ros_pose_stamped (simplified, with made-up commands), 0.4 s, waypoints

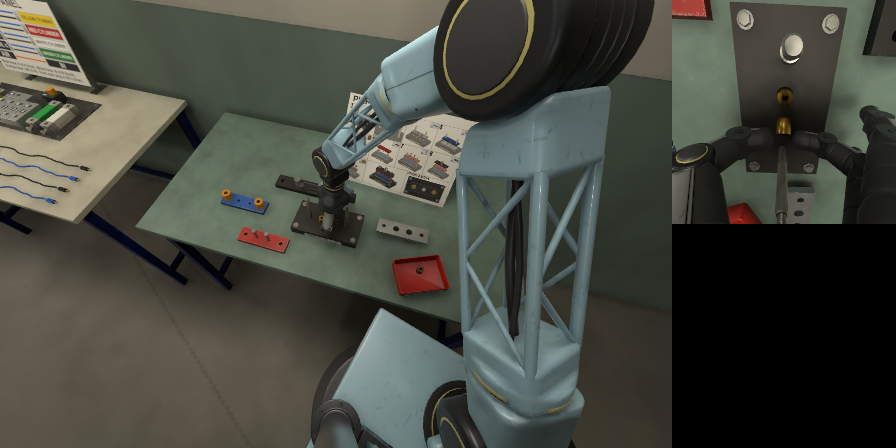R 397 496 58, 0 1 -100, 97 25 0, 21, tips 0 -24 157, 30 100 174, 0 20 158, -30 97 174. Camera -3 240 821, 43 27 -86, 53 -85 0
pose: {position: {x: 0.3966, y: 0.4965, z: 0.0584}, orientation: {x: -0.612, y: -0.791, z: -0.002, w: 0.002}}
gripper: {position: 0.0214}
thumb: {thumb_x: 0.0000, thumb_y: -0.0244, thumb_z: 0.1570}
index: {index_x: 0.0303, index_y: 0.1001, index_z: 0.1741}
middle: {middle_x: 0.0000, middle_y: 0.0203, middle_z: 0.1584}
ring: {ring_x: -0.0303, ring_y: 0.0972, ring_z: 0.1745}

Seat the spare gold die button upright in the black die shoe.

pose: {position: {x: 0.4040, y: 0.4824, z: 0.1421}, orientation: {x: -0.612, y: -0.791, z: -0.001, w: 0.002}}
gripper: {position: 0.0510}
thumb: {thumb_x: 0.0000, thumb_y: -0.0399, thumb_z: 0.1625}
index: {index_x: 0.0303, index_y: 0.1221, index_z: 0.1589}
middle: {middle_x: 0.0000, middle_y: 0.0371, middle_z: 0.1636}
ring: {ring_x: -0.0303, ring_y: 0.1196, ring_z: 0.1613}
